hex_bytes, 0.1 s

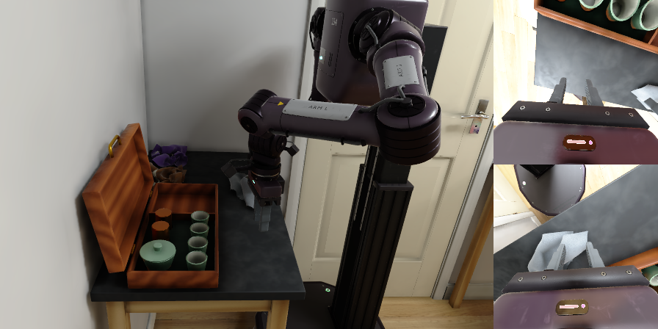R 76 534 1005, 0 100 0, -33 0 -94, 40. L 64 493 763, 1 100 0, -26 1 97, 36. Base. Camera 600, 3 41 91, 100 -6 0

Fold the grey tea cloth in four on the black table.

800800859800800800A38800800800800800800ABA800800800
